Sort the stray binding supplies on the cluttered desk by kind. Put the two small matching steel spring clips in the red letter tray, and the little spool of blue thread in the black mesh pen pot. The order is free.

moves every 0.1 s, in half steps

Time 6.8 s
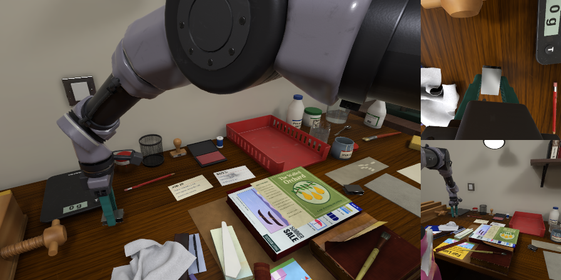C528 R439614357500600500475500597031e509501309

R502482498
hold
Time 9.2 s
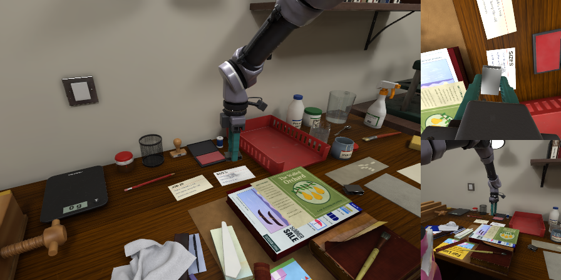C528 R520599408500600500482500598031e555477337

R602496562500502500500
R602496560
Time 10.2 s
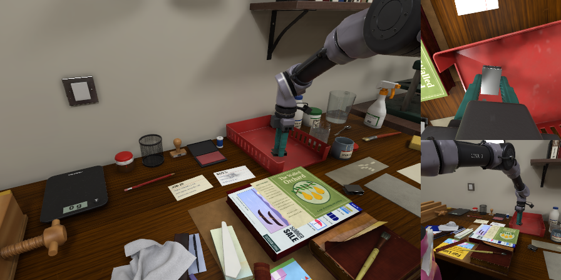C528 R563614434500600500487500599031e579501350

R504556502
R502538500500502500529
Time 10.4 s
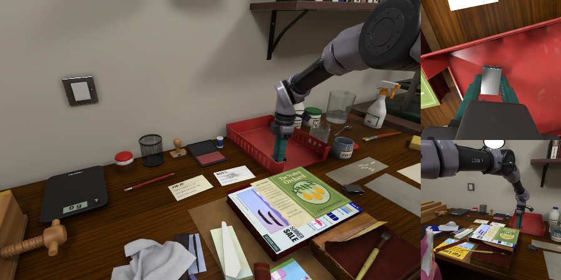C528 R563620434500600500488500599031e579507351

R500518498500500500500
hold
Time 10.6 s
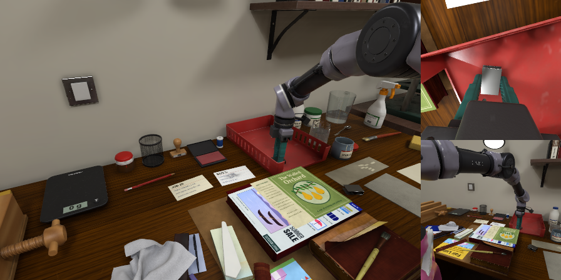C528 R563622434500600500488500599031e579510351

R500496498
hold
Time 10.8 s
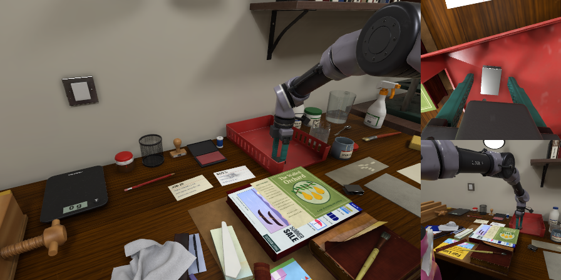C528 R563622434500600500487500599060e579510351

hold
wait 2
R500468498
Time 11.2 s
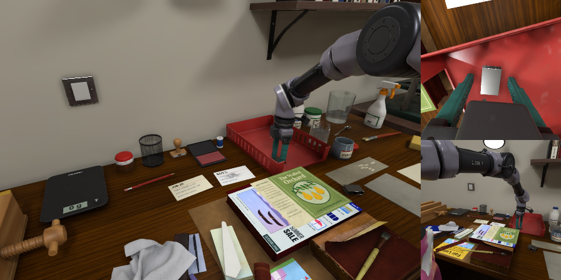C528 R563622434500600500487500599060e579510351

R502440496500502500500
R513410489502504500500
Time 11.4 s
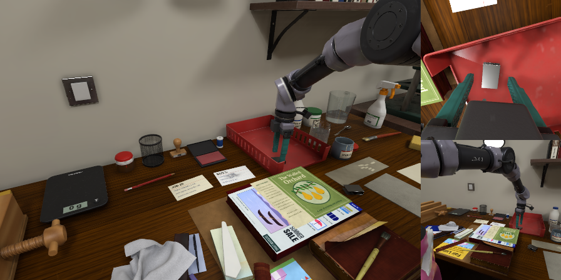C528 R563615434500600500488500599060e579505351

R527404477500506500500
R549414461500506500500
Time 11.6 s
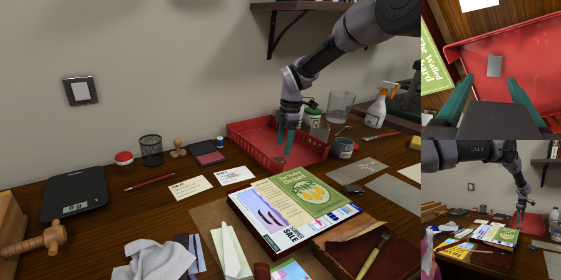C528 R567605432500600501490499600060e581494349

R567442443498506502500
R584470431500506502500
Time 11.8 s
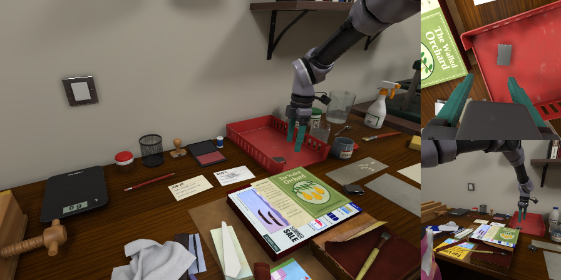C528 R574600426499600500493500600060e585483347

R591488428
R591498428498504500500
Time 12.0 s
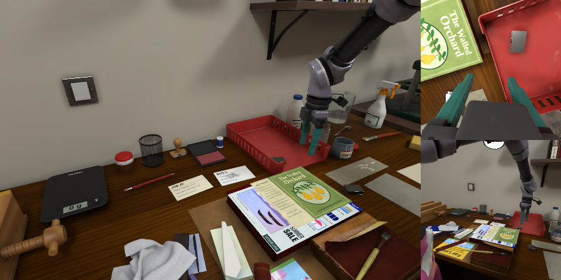C528 R583600418499600501494499600060e591475344

R591500428498504500500
R591502428500504500500
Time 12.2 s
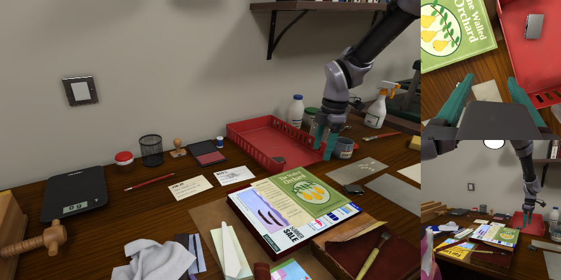C528 R590600413499600500495500600060e597470342

R591504428500504500500
R586518431498506500500
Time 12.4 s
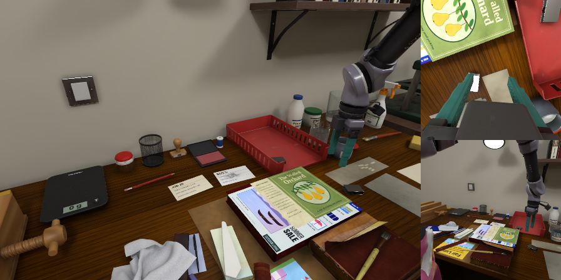C528 R601601404499600501497499600060e603465339

R580534436
R562556451500504502500
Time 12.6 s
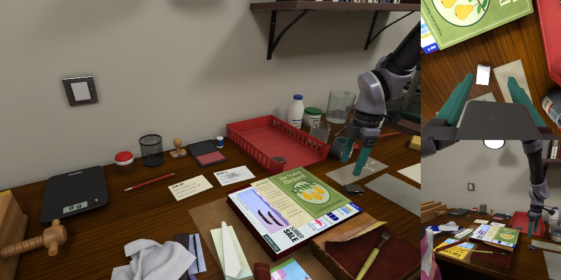C528 R609606398499600500498500600060e608465338

R540568468500506502500
R518564484
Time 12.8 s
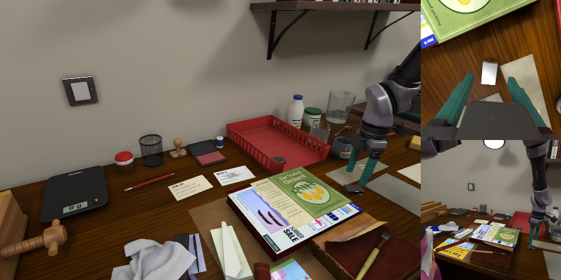C528 R612613395498600500501500600060e612468339

R507546493
R502522498
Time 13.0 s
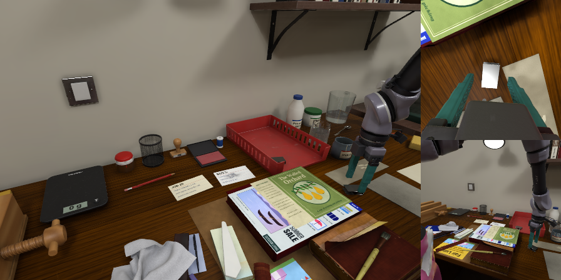C528 R613617395498600500501500600060e613472341

hold
hold
hold
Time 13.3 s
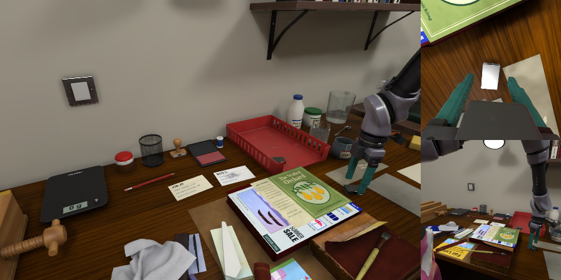C528 R613618395498600500501500600060e612473342

R500508498
R500518496502500500481
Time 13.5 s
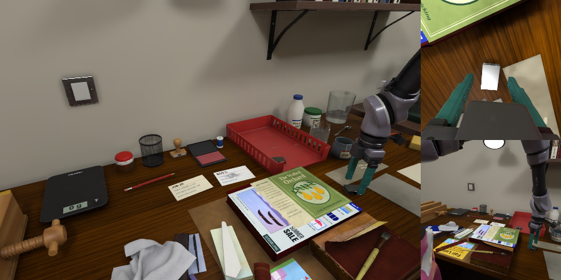C528 R613619395498600500501500600060e612473342

R502524496
R502518496
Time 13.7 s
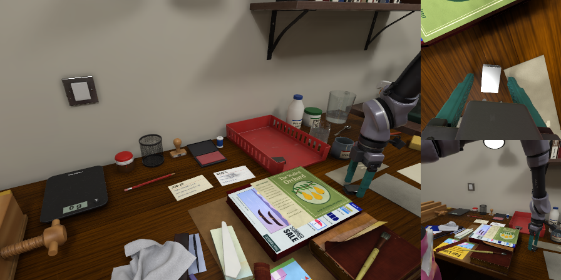C528 R613622395498600500501500600060e613475343

R500510498
R500502498
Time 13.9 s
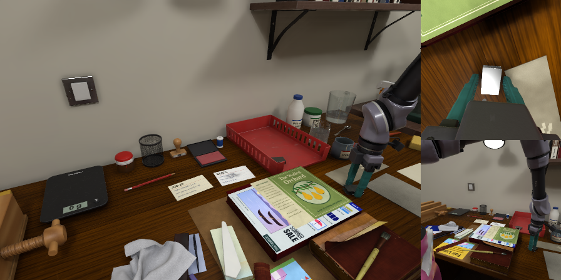C528 R613623395498600500501500600041e613476343

hold
R502498498500500500460
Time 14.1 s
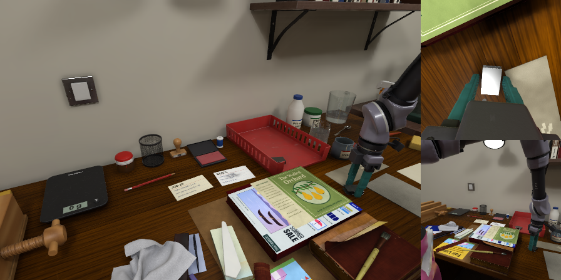C528 R613623395498600501501500600031e613477343

hold
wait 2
R500494498
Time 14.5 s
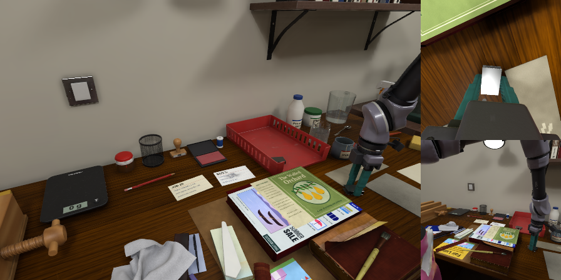C528 R613623395498600500501500600031e613477343

R500480498
R500462498
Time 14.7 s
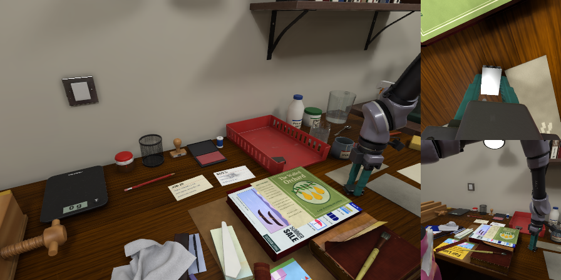C528 R613622395498600500501500600031e613476343

R500450498
R500448498
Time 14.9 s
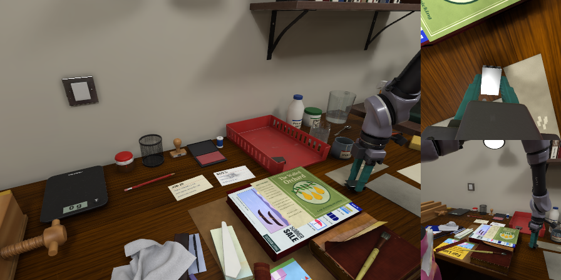C528 R613617395498600501501499600031e613472341

R500454498
R500466498
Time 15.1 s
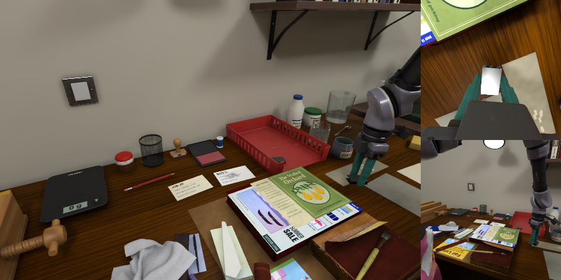C528 R613613395498600501501499600031e613468339

R500482498
hold
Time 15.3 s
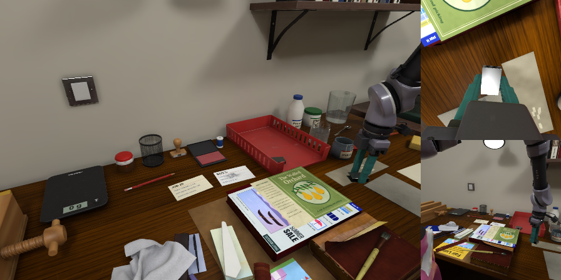C528 R613611395498600500501500600031e613467339

hold
hold
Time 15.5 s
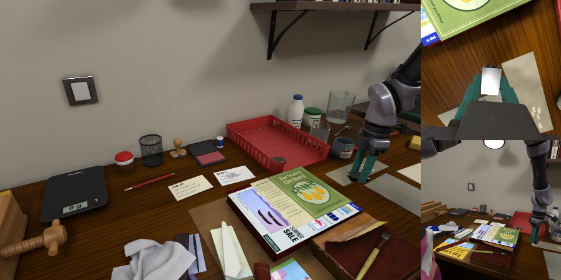C528 R613611395498600500501500600031e613467339

R488478515500510500500
R474460533500522500500
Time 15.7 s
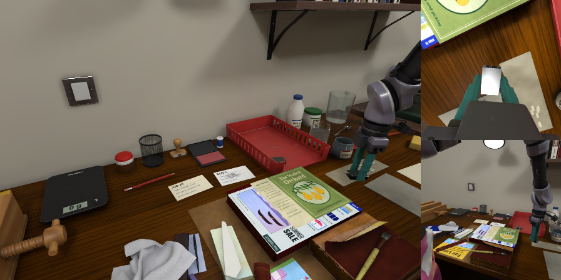C528 R611608397498600500506500600031e612467339

R460448554500532500500
R454452565500538500500
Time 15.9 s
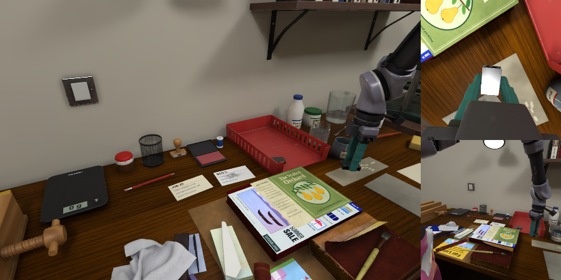C528 R607603403498600501518500598031e608466339

R447462575500538500500
R445474580500538500500
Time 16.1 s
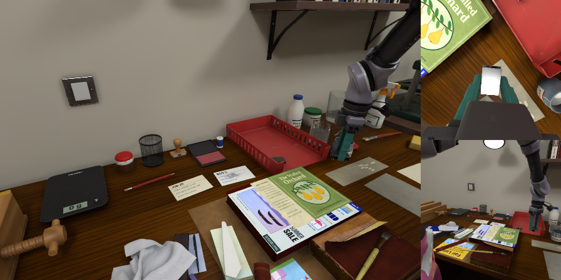C528 R602600411498600501531500595031e602467340

R442486584500540500500
R440494586500540500500
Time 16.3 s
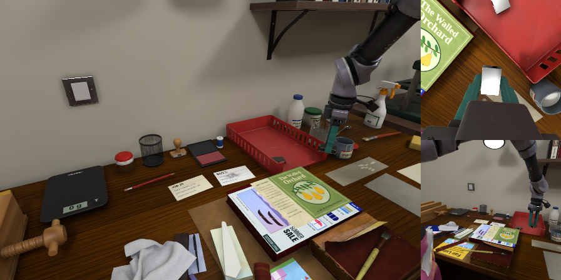C528 R596599420498600500544500590031e597472343

R440500584500540500500
R442504582502540500500
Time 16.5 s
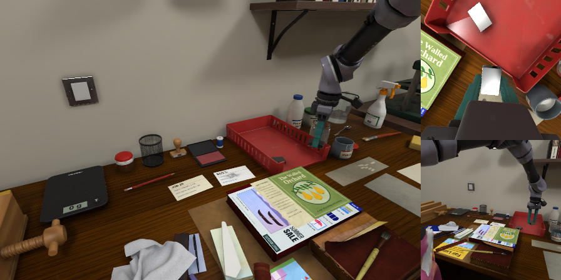C528 R591599427499600500553501585031e591480346

R450516573502540500500
R459530562502538500500
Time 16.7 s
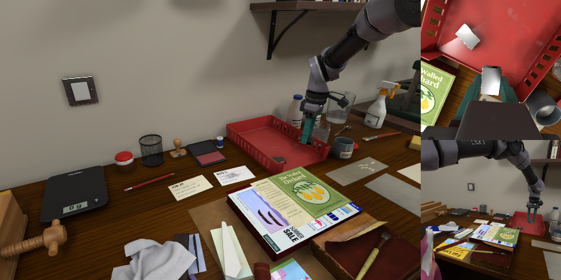C528 R585602436499600501568500574031e587490349

R469550545502538500500
R478562532502538500500
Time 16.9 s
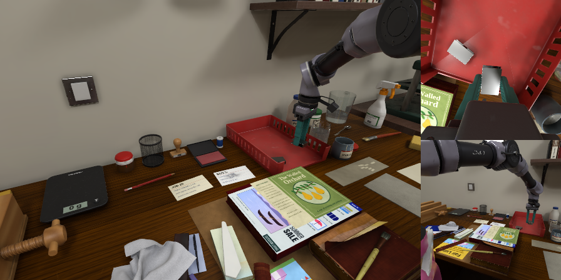C528 R581607441499600501577500564031e584501351

R488570517500536500500
R495568508500530500500
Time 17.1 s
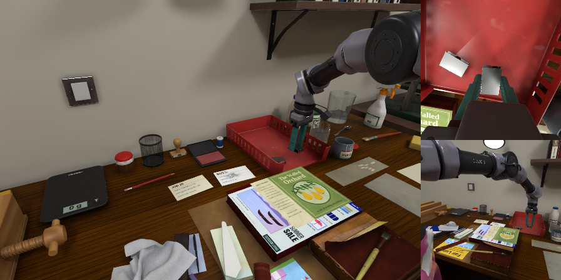C528 R580615443499600501584500554031e584511352

R498556502502518500500
R500538500502508500529
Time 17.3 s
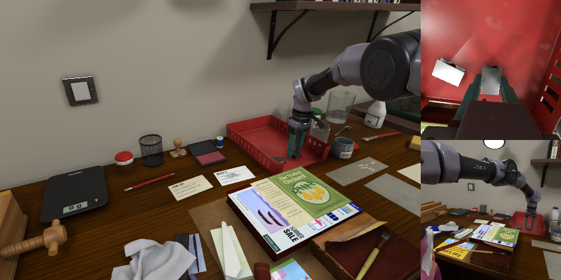C528 R580621443499600501587500550031e584518352

R502518498
R502504496
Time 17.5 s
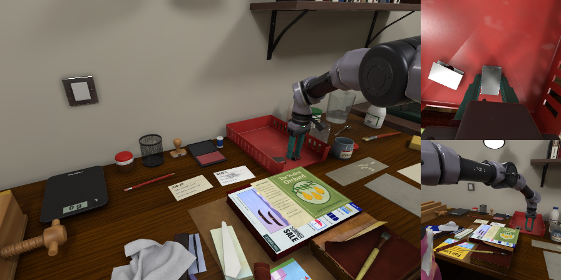C528 R580622443499600501587500549031e584521352

hold
hold
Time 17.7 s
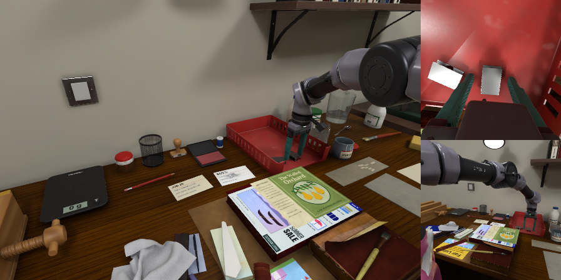C528 R580622443499600501587500549060e584521352

hold
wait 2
R500468500506500503500
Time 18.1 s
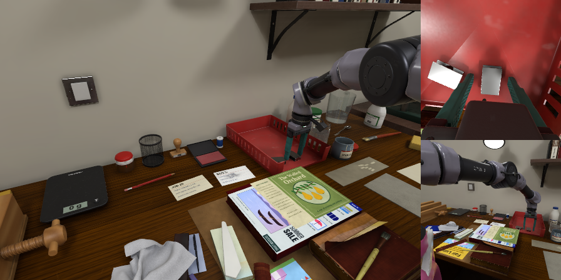C528 R580622443499600501587500549060e584521352

R496438502511502505500
R481404508521504508500
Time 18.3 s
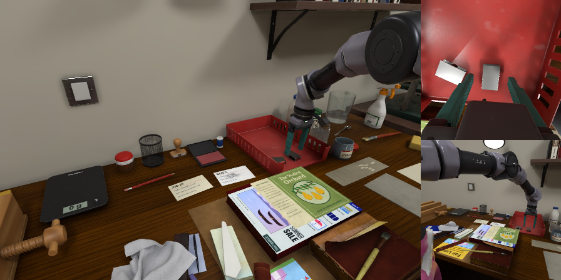C528 R580617444498600505587500549060e584511352

R462400512525506511490
R433412521529506513500
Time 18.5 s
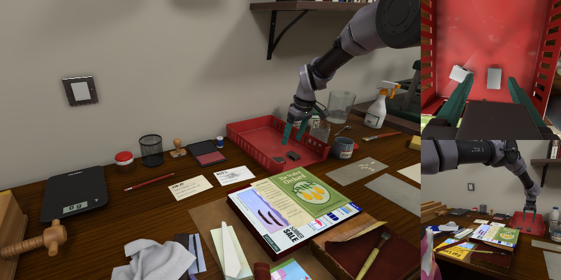C528 R575604445493598517589498546060e583497350

R410442528528506515500
R392472532527504513500
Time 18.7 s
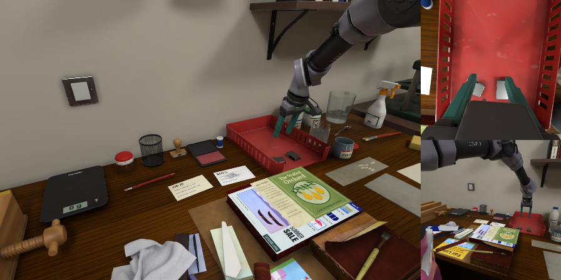C528 R565600449488596527590498544050e580490348

R387488536523504511500
R383498535523504511500
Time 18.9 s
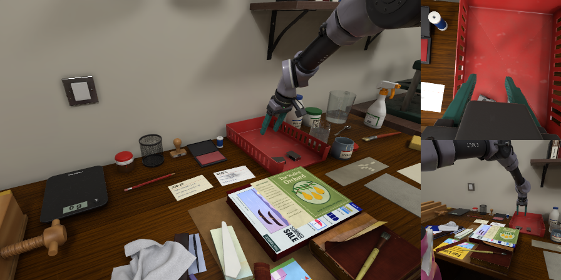C528 R553600453486593534590498543050e575491347

R385498535523506511500
R386498533523506513500
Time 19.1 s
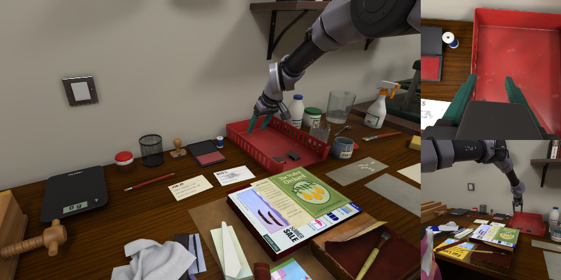C528 R544600456484590540591498541050e570493347

R386498533523504513500
R390502534523504511500
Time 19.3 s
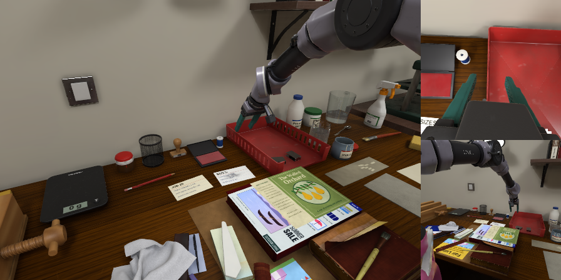C528 R529600460480585548592499540050e564498346

R390504534523504511500
R400520529525506511500
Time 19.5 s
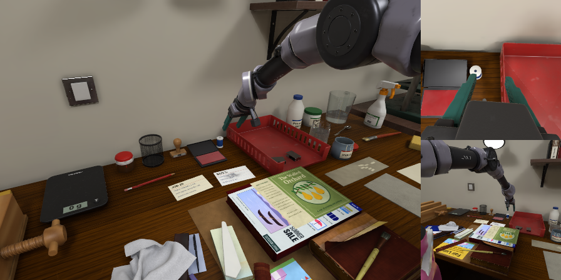C528 R518601464478581555592499538050e558504345

R423534526525506511500
R452542515519504508500
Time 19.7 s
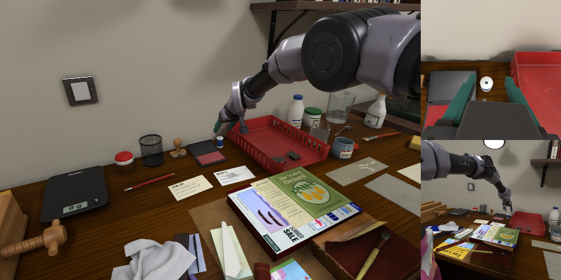C528 R510605466477575562593499536050e554512344

R485536506513502506500
R500522500
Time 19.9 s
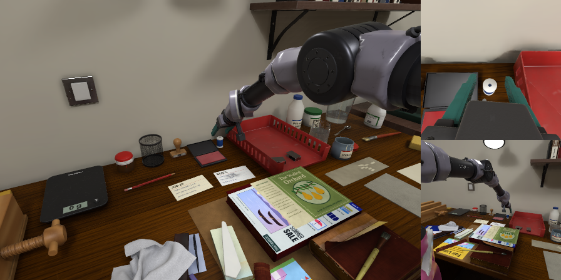C528 R509609467476573564593500536050e553517344

hold
hold
hold
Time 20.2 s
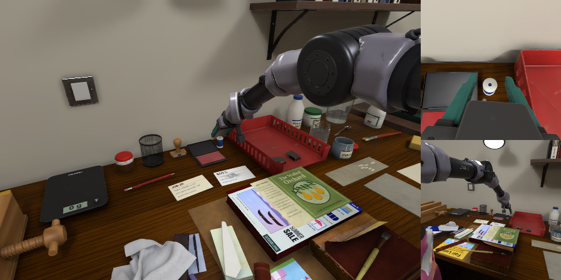C528 R509610467476572565593499536050e553518344

R502496498
R502498498
R500508498
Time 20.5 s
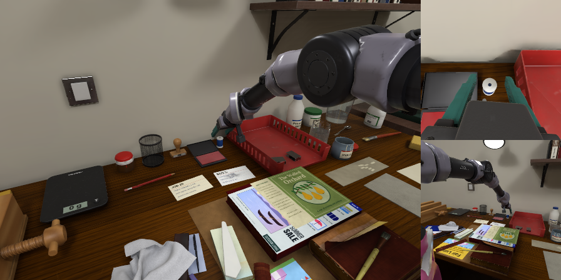C528 R510610467476572565593500536050e553518344

R500518498500500502487
R500522496
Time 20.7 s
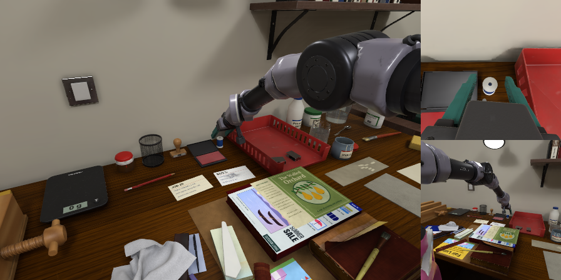C528 R509612467475572565593500536050e553520344

R502516498
R498508498502500500500
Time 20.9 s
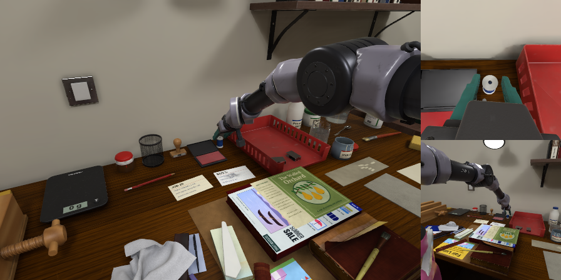C528 R509614467475572565593500536037e553523344

hold
hold
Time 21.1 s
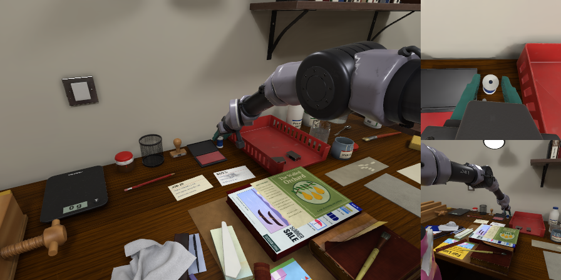C528 R509615467475572565593500536037e553523344

R502494498500500500463
hold
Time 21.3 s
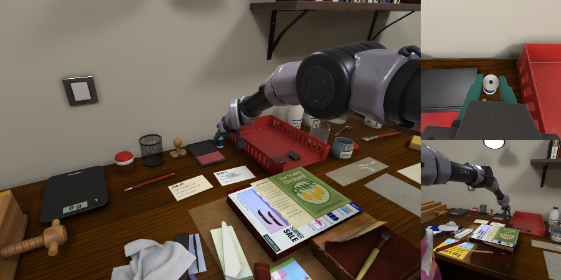C528 R509615467475572565593500536027e553523344

hold
hold
R500492496
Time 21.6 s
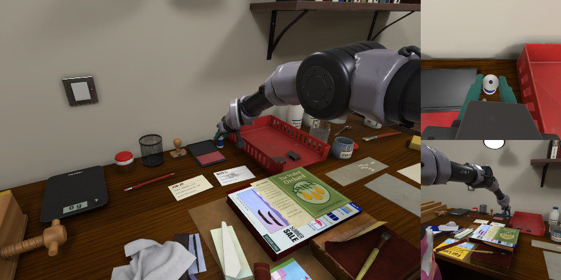C528 R509615467475572565593500536026e553523344

R500472496
R500452498
